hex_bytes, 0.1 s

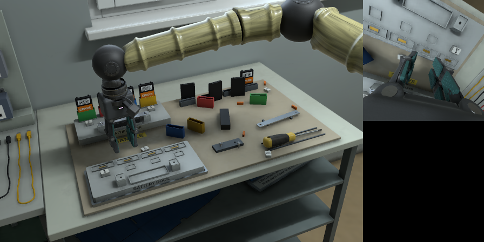R -192 579 825, -1 100 0, -89 -1 -46, 40. Base. Camera 667, -3 54 84, 100 5 0

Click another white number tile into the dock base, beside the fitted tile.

7A171784181680E792A45800800800
